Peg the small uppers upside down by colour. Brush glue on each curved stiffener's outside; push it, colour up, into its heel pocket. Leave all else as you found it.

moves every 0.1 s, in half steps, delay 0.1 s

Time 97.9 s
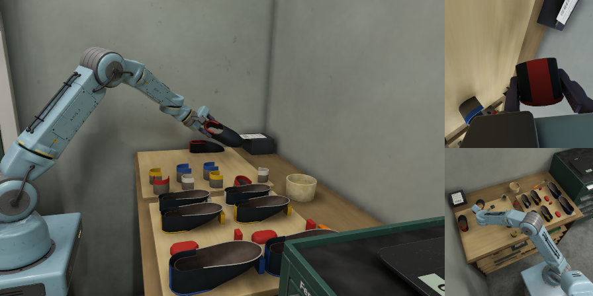C516 R491568545573564523546429554054e415502469

R527472485563556517500
R529468485563556517500
R529466487563556517500
R531466487563556517500
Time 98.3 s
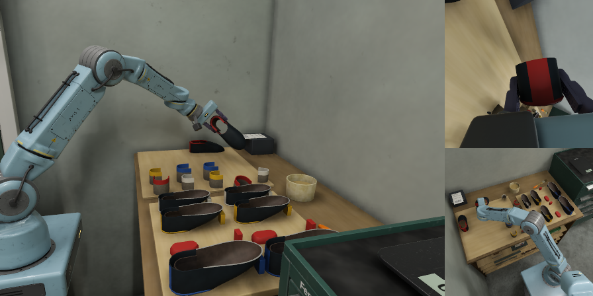C516 R498560542574564521567427485054e416501466

R533468487563556517500
R535472484563556517500
R537476480561554517500
R539484480561554515500
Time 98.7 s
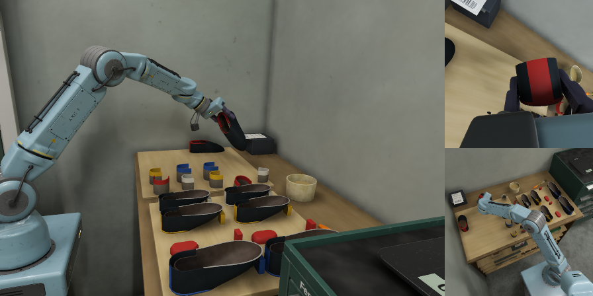C516 R505554538574564521557458429054e418502465

R537494482557550516500
R529516487545538512500
R521540487530528509500
R500564492515516511500e516512503
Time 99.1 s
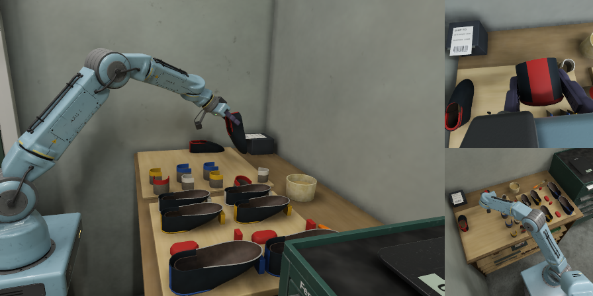C516 R512553535574564520533492406054e420503465

R476576491501506516500
R457574486493502526500
R443568486490500538500
R443576486486500551500
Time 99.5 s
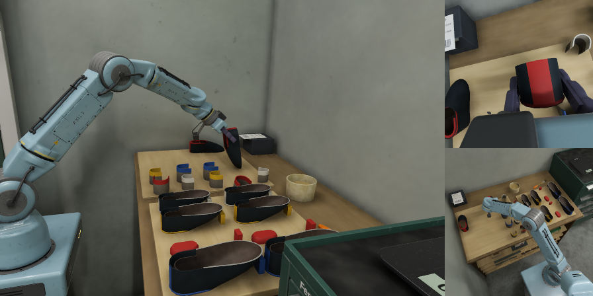C516 R506569532564575517525500403054e424505464

R449576488484498557500
R460566490485498561500
R470562493485498561500
R478550495486498553500
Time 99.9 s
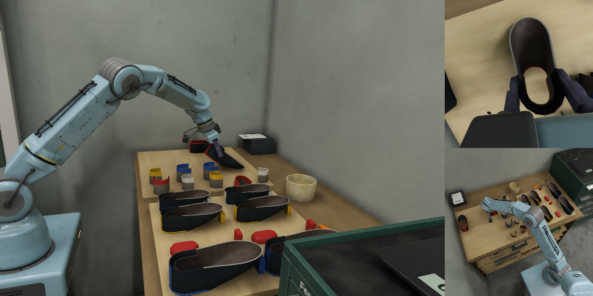C516 R496584529528596507525500403054e434515465

R486538497490500540500
R494536500495500528500
R498524500497498516500
R500504500
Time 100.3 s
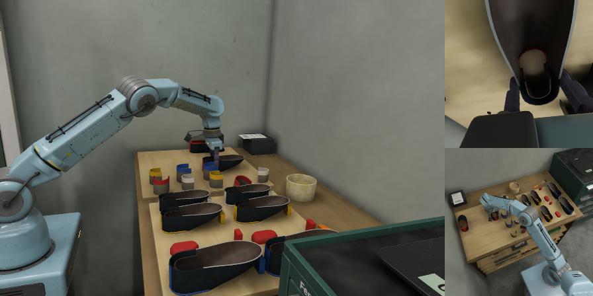C516 R493590529502600501526500403054e440523468

R500484500
R500454500500500502500
R502428500
R500428500
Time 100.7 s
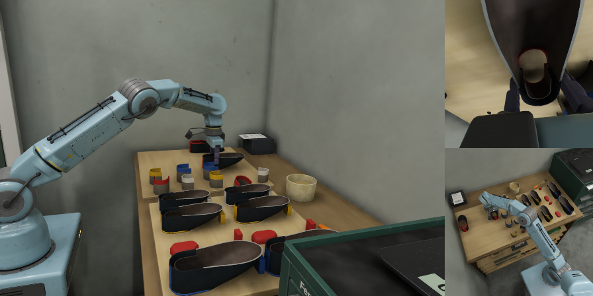C516 R493584528500600500526500403054e438522469

R500440498
R505464484
R511490466e507484468
R517500437
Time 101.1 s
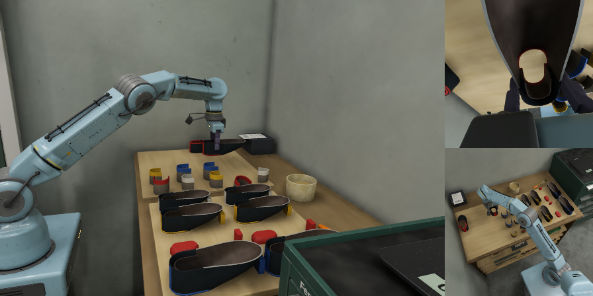C516 R494573527500600500526500403054e437520468

R524500413
R528498397
R529500391500498500500
R529500387
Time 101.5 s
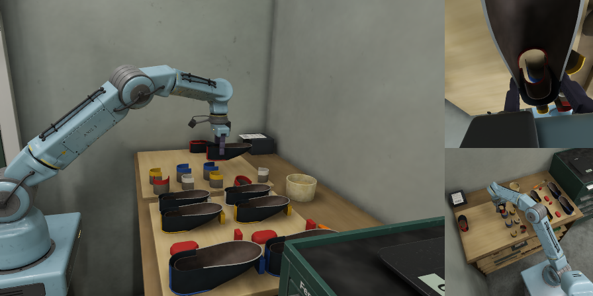C516 R499574507500600500526500404054e438511451

R529500387
R529500389
R529500389
R529500387e503492436
